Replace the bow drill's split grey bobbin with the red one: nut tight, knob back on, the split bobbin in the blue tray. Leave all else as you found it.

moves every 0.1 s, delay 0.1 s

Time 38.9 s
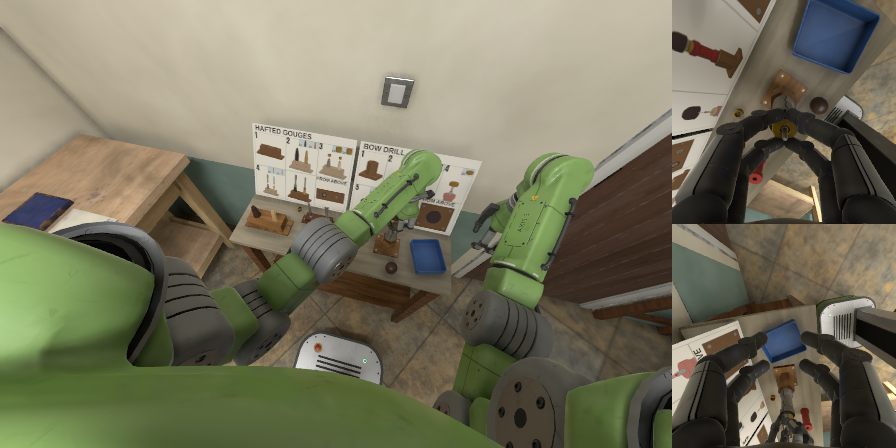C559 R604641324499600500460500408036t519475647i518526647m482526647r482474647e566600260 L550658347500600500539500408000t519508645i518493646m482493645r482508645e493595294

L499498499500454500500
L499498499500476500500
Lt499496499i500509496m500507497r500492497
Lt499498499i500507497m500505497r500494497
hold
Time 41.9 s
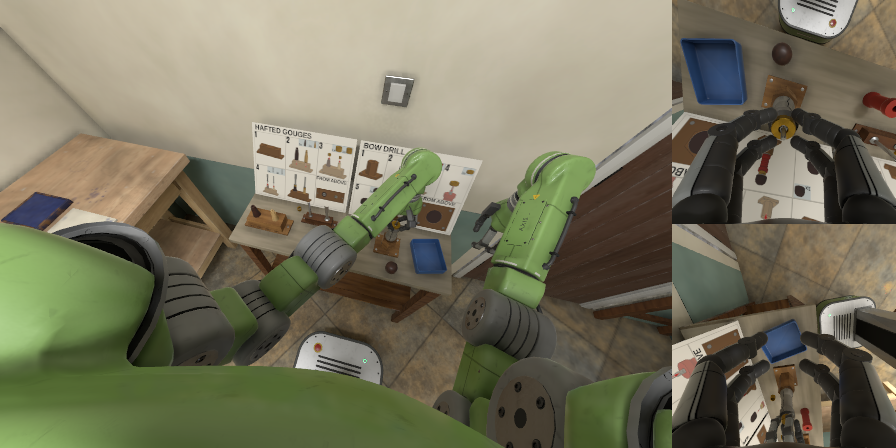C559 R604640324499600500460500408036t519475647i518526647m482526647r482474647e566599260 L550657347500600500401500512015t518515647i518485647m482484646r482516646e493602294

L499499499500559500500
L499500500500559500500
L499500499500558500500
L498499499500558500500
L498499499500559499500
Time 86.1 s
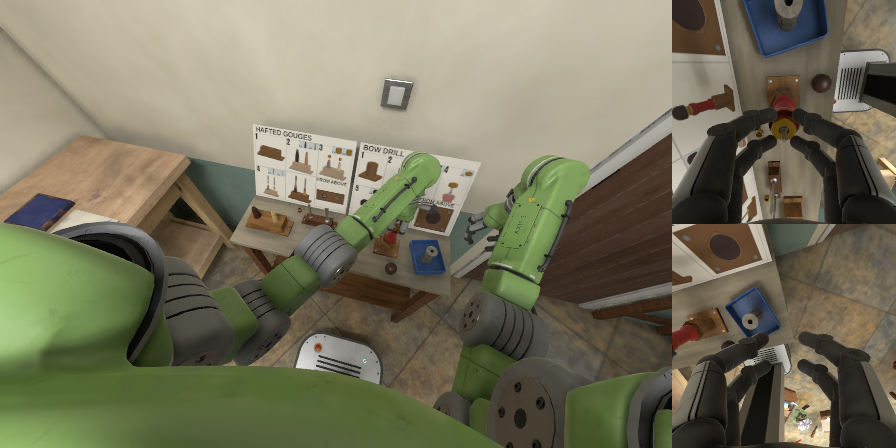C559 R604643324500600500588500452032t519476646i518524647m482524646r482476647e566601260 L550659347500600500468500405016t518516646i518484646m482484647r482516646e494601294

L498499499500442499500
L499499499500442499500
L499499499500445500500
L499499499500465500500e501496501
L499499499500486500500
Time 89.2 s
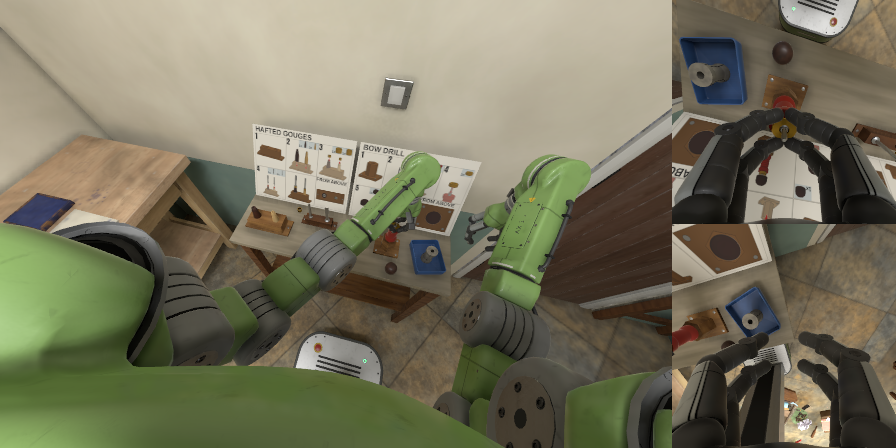C559 R604642324500600500588500452032t519476646i518524647m482524646r482476647e566601260 L550659347500600501400500501000t519508645i518492645m482493645r482508645e494607294

L498498499500559500500m500511495
L499499499500559500500
L499499499500558500500
L499498499500558500500
L498498499501558500500
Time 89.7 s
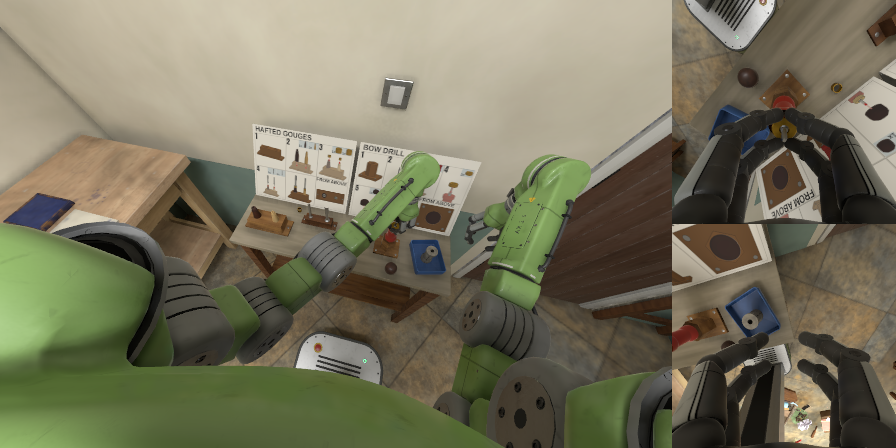C559 R604642324500600500588500452032t519476646i518524647m482524646r482476647e566601260 L550659347500600500460500592000t519508645i518492645m482493645r482508645e494610294

L498498499501559500500
L499498500500558500500
L499498500500559500500
L498499499500555500500
L498498499500536500500
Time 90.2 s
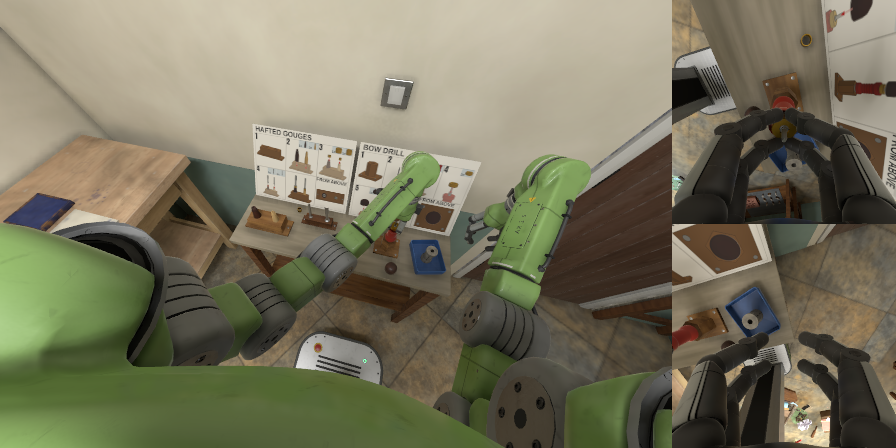C559 R604642324500600500588500452032t519476646i518524647m482524646r482476647e566601260 L550659347500600500559500580000t519508645i518491645m482493645r482508645e495613295

hold
hold
hold
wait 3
L499497500
Le502507502
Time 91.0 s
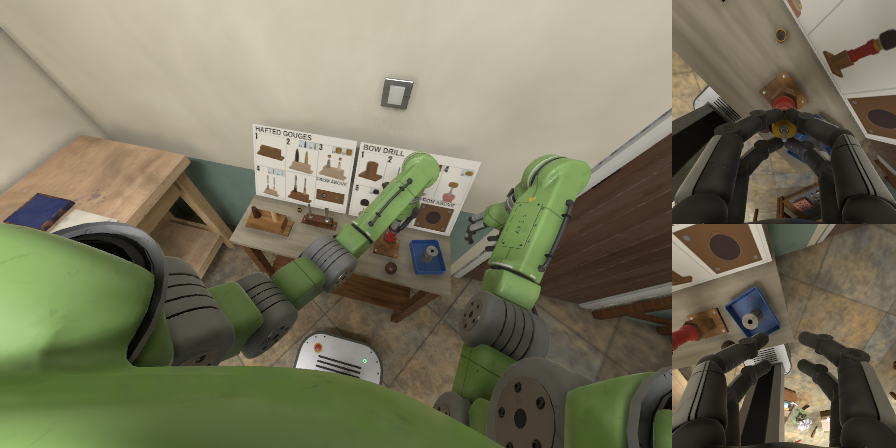C559 R604642324500600500588500452032t519476646i518524647m482524646r482476647e566601260 L550659347500600500581500558000t519508645i518492645m482493645r482508645e495614295

Le501508502
hold
Lm500510495
Lt499497498i500506497m500505497r500494497
Lt499504501i500498500m500497500r500502500
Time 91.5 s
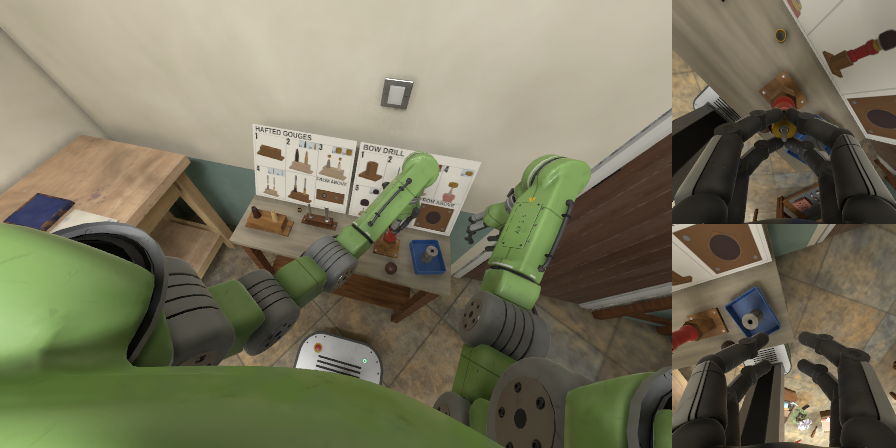C559 R604642324500600500588500452032t519476646i518524647m482524646r482476647e566601260 L550659347500600500581500558000t519508645i518492645m482493645r482508645e495616295

Lt499508501i500492501m500491501r500508501
Lt499509501i500492501m500491501r500509501
Lt500507501i500492501m500491501r500508501
Lt500502501i500497501r500504501
Li500499500m500499500r500501500
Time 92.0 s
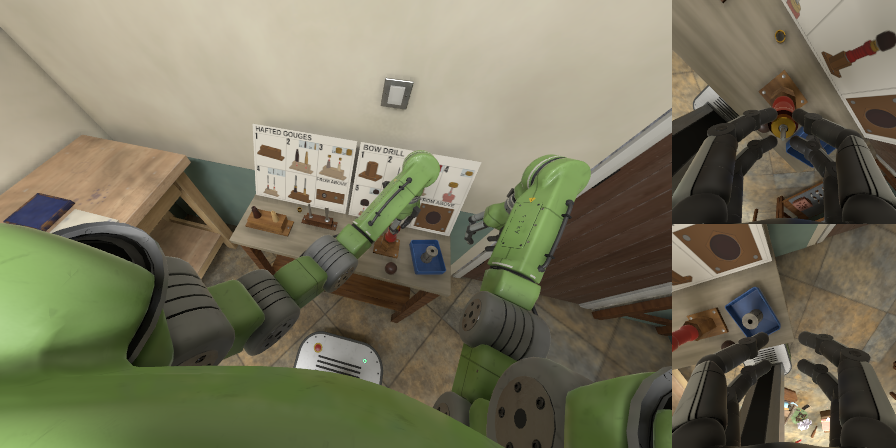C559 R604642324500600500588500452032t519476646i518524647m482524646r482476647e566601260 L550658347500600500581500558018t518517646i518483646m482484646r482516646e495615296

L498497499t500499500i500501500
L498485498r500499500
R496499500 L496472499
R486500504 L486466501500498500500m500501500
R473502510 L471468503500495500500
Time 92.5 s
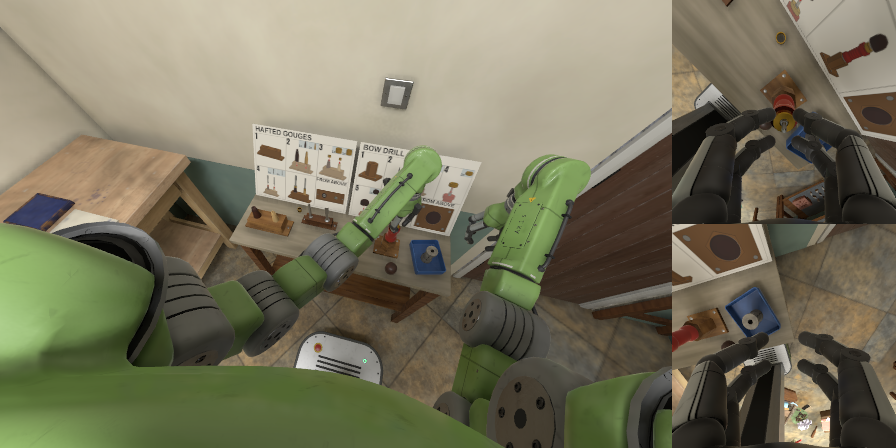C559 R604642324500600500588500452032t519476646i518524647m482524646r482476647e566601260 L549653347500600500581500558018t518517647i518483647m482482647r482517647e495613296

R461503515 L457480505500493500500
R453504519 L448490507500492500500
R450504520 L444496508499491501500
R450504521 L444496508499490501500
R451504520 L445497507499490501500
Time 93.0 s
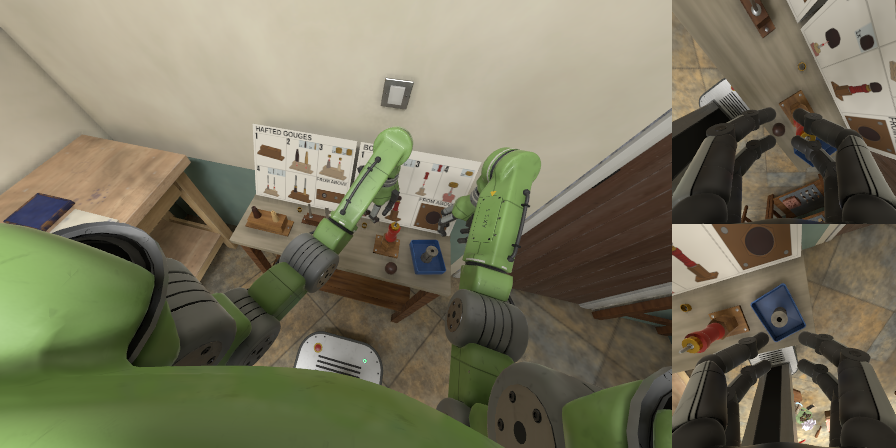C559 R585644333500600500588500452032t519476646i518524647m482524646r482476647e560604263 L529644350501600501574499568018t518517647i518483647m482483646r482517647e484609294

R452505520 L447497506500491501500
R454505518500499501500 L450497506500492501500
R458505516500496501500 L453497505499492501500
R469503511501491500500 L460498505499493501500
R481502506501485500500 L467498504500494501500
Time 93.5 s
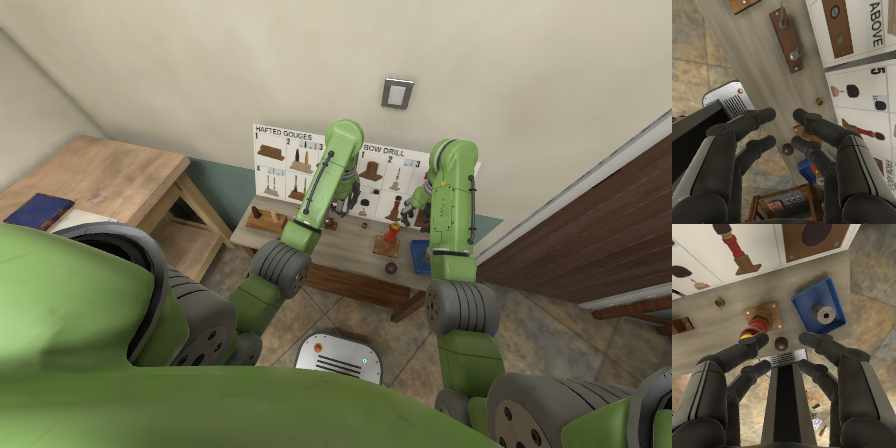C559 R563647342500600499588500453032t519476646i518524647m482524646r482476647e553605270 L505642354501600501563499577018t518517647i518483647m482483646r482517647e471608290

R487502503501482501500 L475498502500496501500
R489502502501481501500 L482498501500497501500
R490502501500482500500 L491499500
R491502501500484500500
R491502501500486500500
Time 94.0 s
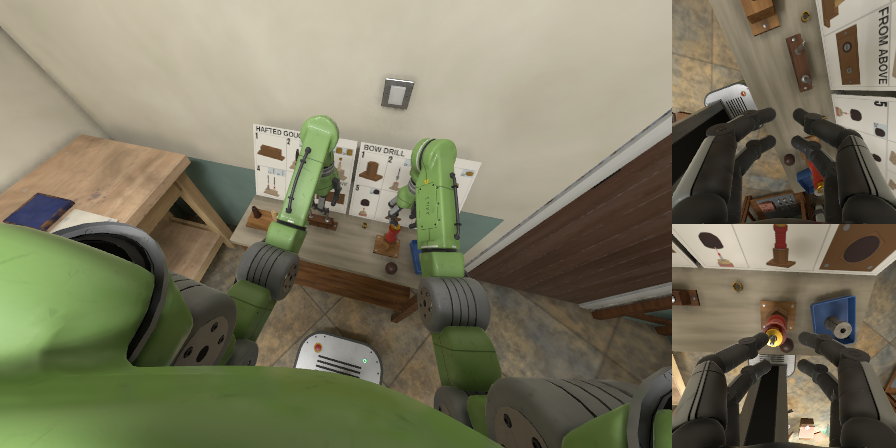C559 R554649346500600500598500483032t519476646i518524647m482524646r482476647e551605271 L491641356500600500556500583018t518517647i518483647m482483646r482517647e466607289

R492502501500489500500
R494501500500491500500 L500499499
R496500500501494501500
R498499499501497500500
R500499499500499500500
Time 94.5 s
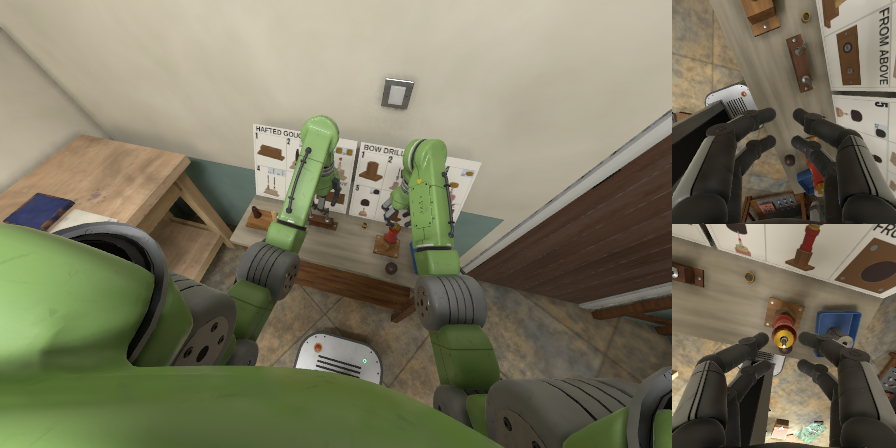C559 R550650347500600500600500502032t519476646i518524647m482524646r482476647e550605272 L491641356500600500556500583018t518517647i518483647m482483646r482517647e466607288

hold
hold
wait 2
L500500498
R501499498 L501500498
L501500499
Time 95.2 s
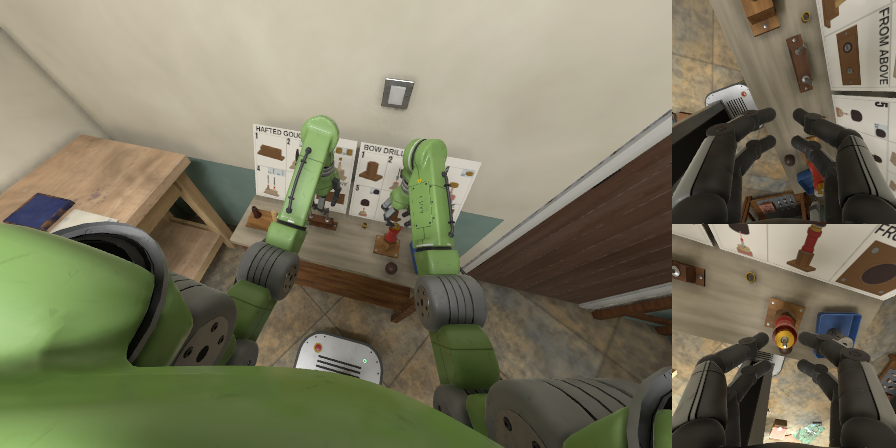C559 R550650347500600500600500502032t519476646i518524647m482524646r482476647e550604272 L491641356500600500556500583018t518517647i518483647m482483646r482517647e466607288

hold
R500500499
hold
R499503499t500504500i500495500m500496500r500505500 Lt500505500i500495500m500495500r500505500
R499510499 Lt500511500i500489500m500489500r500511500
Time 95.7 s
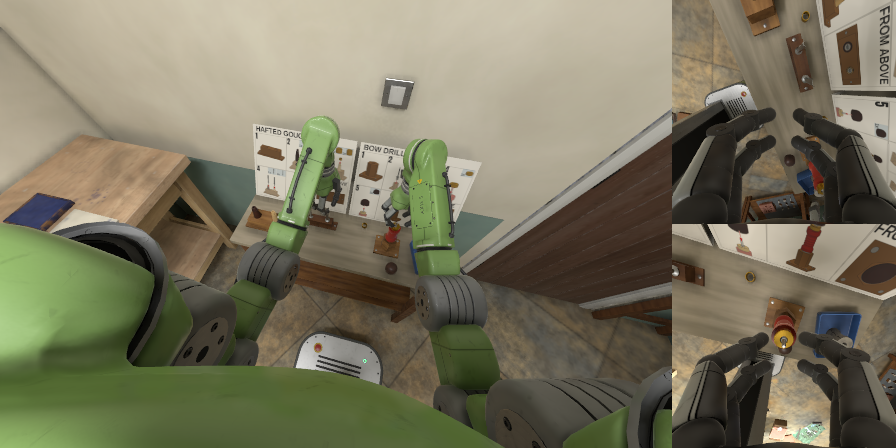C559 R550650347500600500600500502032t519476646i518524647m482524646r482476647e550605272 L492642356500600500556500583018t518517647i518483647m482483646r482517647e466607289

R500516499t500504500i500495500m500496500r500505500
R500518499t500504500i500496500m500496500r500504500
R500516499501500500500t500504499i500494498m500494498r500507498
R500513499t500501500i500498500m500499500r500502500
R500508499t500503499i500494498m500495499r500506498
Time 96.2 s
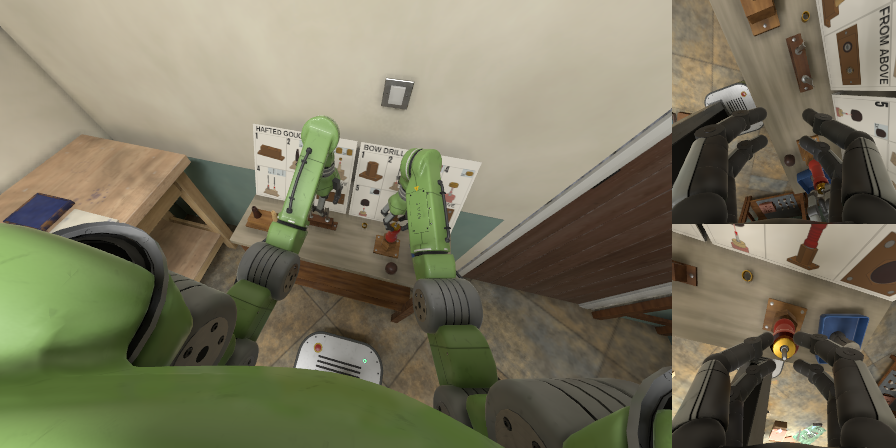C559 R550657347500600500600500502019t519482646i518517646m482518646r482483646e550609271 L492642356500600500556500583039t518528647i518473647m482473647r482527647e466607289

R500503499t500509497i500487495m500487496r500513495
Rt500501500i500498500m500499500r500502500
Rt500497501i500505502m500504501r500494502
Rt500494502i500508503m500508503r500491503
Rt500502502i500499502m500504502r500501502
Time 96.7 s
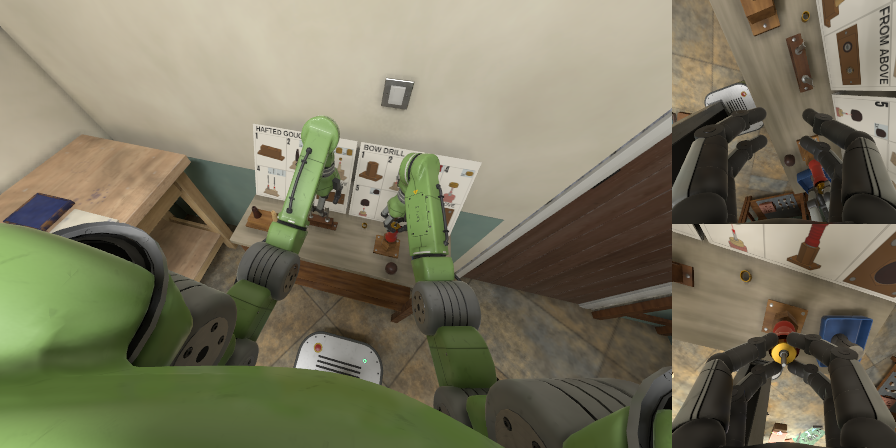C559 R550659347500600500600500502011t519485645i518512645m482513645r482488645e550610271 L492642356500600500556500583040t518528647i518472647m482472647r482528647e466607289

Rt500503501m500502501
Rt500505500i500495500r500506500
Rt500506499i500499499r500502499
Rt500506500i500499499
Rt500505500
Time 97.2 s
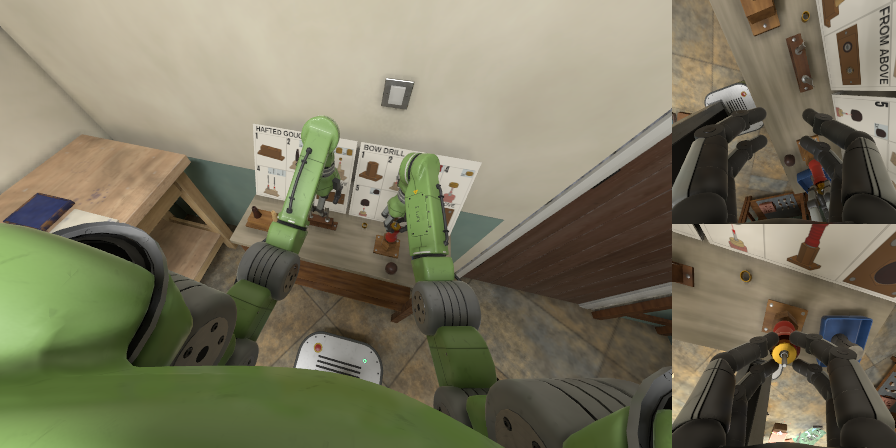C559 R550659347500600500600500502010t519488647i518514648m482518647r482486648e550610271 L492642356500600500556500583040t518528647i518472647m482472647r482528647e466607289

Rt500500499i500497499m500498500r500504499
Rt500503498i500491497m500493498r500509497
Rt500506497i500486495m500488496r500514495
hold
R500499499500512500500t500503499i500492497m500494498r500510496
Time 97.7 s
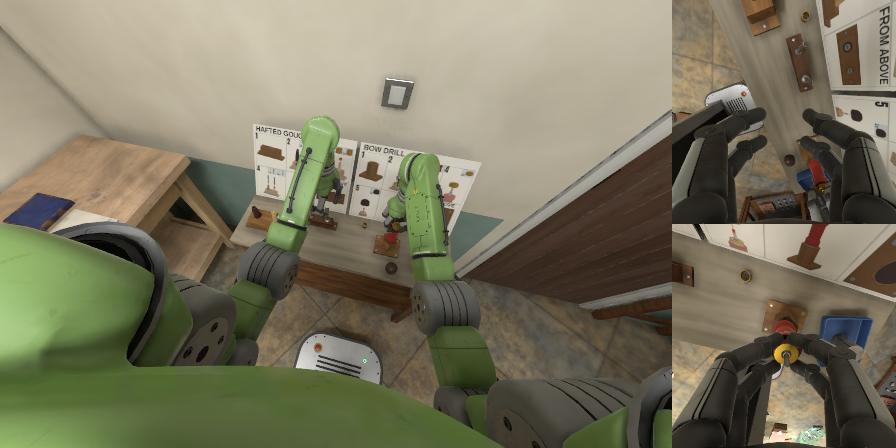C559 R550659347500600500600500502002t519493645i518511646m482513646r482488647e550610271 L492642356500600500556500583040t518528647i518472647m482472647r482528647e466607289

R500499499500534500500m500495498
R500499499500550500500i500493497
R501499499501556500500t499503498m500494498
R501499499500558499500t499504498i500491496m500493497r500512495
R501499498500557499500t499505497i500490495m500492496r500513494
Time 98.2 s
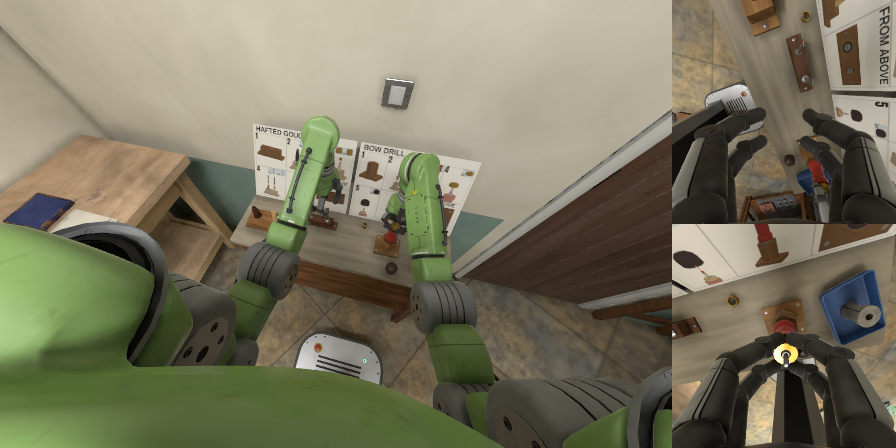C559 R550659347500600500583500445001t519493646i518510646m482512645r482488647e550613271 L492642356500600500556500583040t518528647i518472647m482472647r482528647e466607288

R500499498500557500500t500506497i500489495m500491496r500514494
R500499498500557500500
R500499498500558499500
R501499498500558499500m500493497
R500499499500557500500
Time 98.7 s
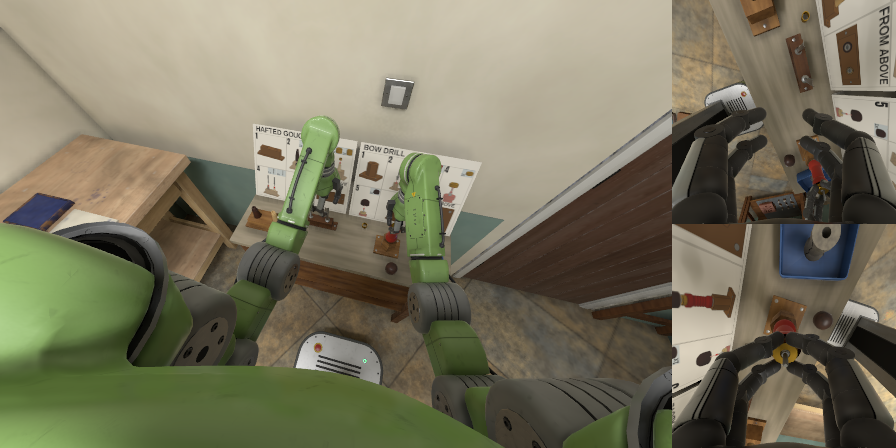C559 R550659347500600500496500400000t519493645i518510645m482510644r482488647e550618272 L492642356500600500556500583040t518528647i518472647m482472647r482528647e466607288

R500499498500557500500e500503504
R500499498499557500500e500499503
R500499498499557500500e500498502
R499499498500558500500
R499499498500558500500
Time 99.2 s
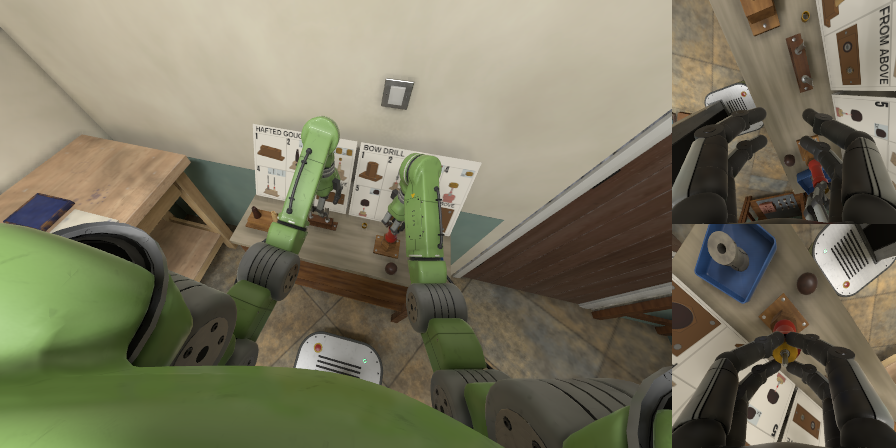C559 R550660347500600500412500452000t520493645i518510645m482510644r482488647e550620273 L492642356500600500556500583040t518528647i518472647m482472647r482528647e466607288

R499499498499557500500
R499499499499557500500
R499499499499557500500
R499499499500557501500
R499499499500552501500
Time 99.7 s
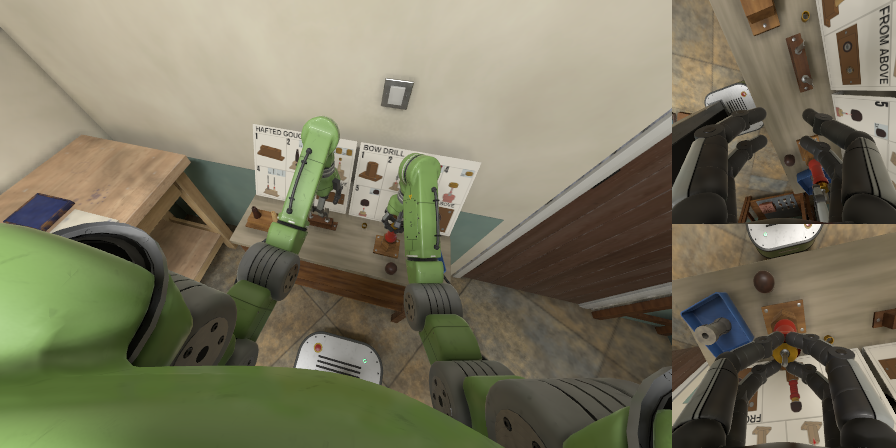C559 R550660347501600500413501550000t520493645i518510645m482509644r482488647e549624274 L492642356500600500556500583040t518528647i518472647m482472647r482528647e466607288

R499499499500543501500
R499499500500532501500
R499499501500523501500t499504499m500491497r500515494
R500499501500515501500
R500499501500507501500
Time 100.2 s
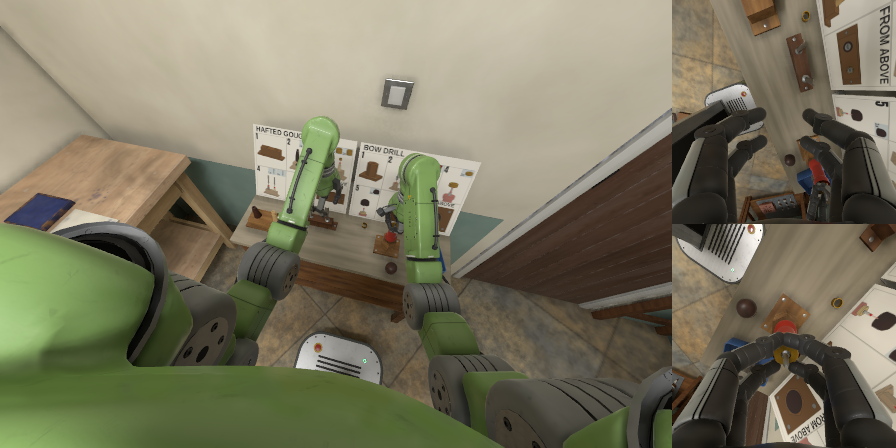C559 R550660347501600500463500593000t519495644i518505644m482512645r482488647e550626275 L492642356500600500556500583040t518528647i518472647m482472647r482528647e466607289

hold
R500499501
hold
R500499501500504501500
R500499501500512501500
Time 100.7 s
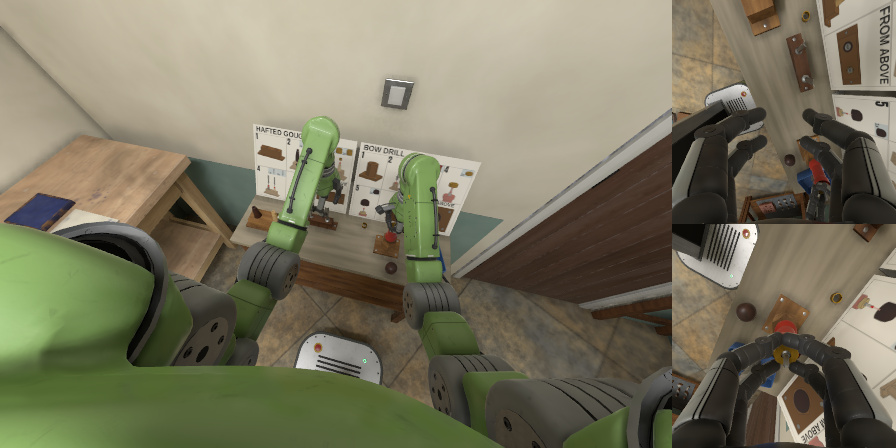C558 R550660347501600500472500596000t519493646i518505644m482513645r482488647e550625275 L492642356500600500556500583040t518528647i518472647m482472647r482528647e466607289

R500499501501513501500
R500499501501508501500
Rr500516493
hold
hold
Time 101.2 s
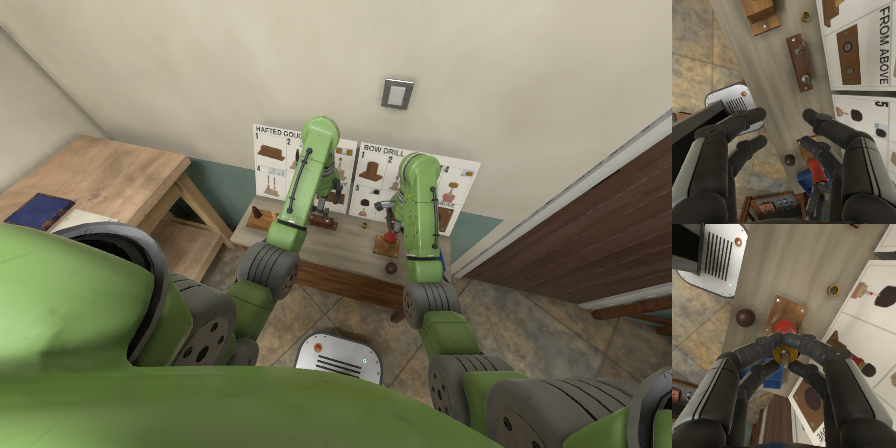C559 R550660347500600500486500599000t519494646i518506644m482512646r482487647e550625275 L492642356500600500556500583040t518528647i518472647m482472647r482528647e466607289

R500499500500507500500t500506497
R500499500501514500500
R500499500501511500500
hold
hold
